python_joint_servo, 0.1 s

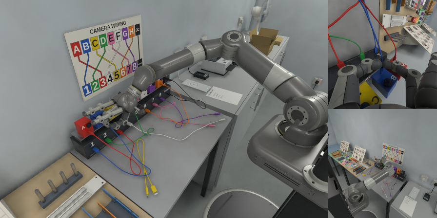R joints 15 70 70 87 -41 35 -65, 618 486 994, 1 76 -65, -14 64 75, 0, tips 0 -13 159, 30 125 157, 0 9 161, -30 125 157. Torso joints 773. Base. Camera 1 725 1558, 59 -54 -60, -67 -75 1
arm.servo_j([0.254, 1.226, 1.230, 1.526, -0.724, 0.613, -1.135])
arm.gripper.move(0.000)
arm.move_thumb(0.000, -0.013, 0.159)
arm.move_index(0.030, 0.125, 0.157)
arm.move_middle(0.000, 0.009, 0.161)
arm.move_ring(-0.030, 0.125, 0.157)
torso.move(0.773)
base.move(0.000, 0.000, 0.000)

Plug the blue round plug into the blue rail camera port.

arm.servo_j([0.254, 1.226, 1.231, 1.520, -0.724, 0.619, -1.139])
arm.move_thumb(0.000, -0.010, 0.156)
arm.move_index(0.030, 0.121, 0.160)
arm.move_middle(0.000, 0.003, 0.157)
arm.move_ring(-0.030, 0.120, 0.161)
